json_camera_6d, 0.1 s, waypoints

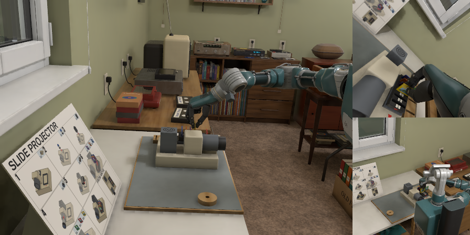R 70 26 1319, -18 87 45, -98 -19 -3, 0, tips 15 39 124, 24 51 126, 7 52 125, -10 42 56, -22 42 51. Camera 555, 4 -95 -31
{"arm": {"position": [0.070, 0.026, 1.319], "rotation": [-0.055, 0.451, -0.891, -0.981, -0.189, -0.035], "gripper": 0.000, "thumb": [0.015, 0.039, 0.124], "index": [0.024, 0.051, 0.126], "middle": [0.007, 0.052, 0.125], "ring": [-0.010, 0.042, 0.056], "little": [-0.022, 0.042, 0.051]}}

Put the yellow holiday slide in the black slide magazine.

{"arm": {"position": [0.070, 0.030, 1.326], "rotation": [-0.049, 0.322, -0.946, -0.983, -0.183, -0.011], "gripper": 0.000, "thumb": [0.017, 0.057, 0.117], "index": [0.021, 0.042, 0.122], "middle": [0.005, 0.044, 0.121], "ring": [-0.010, 0.041, 0.057], "little": [-0.021, 0.042, 0.051]}}
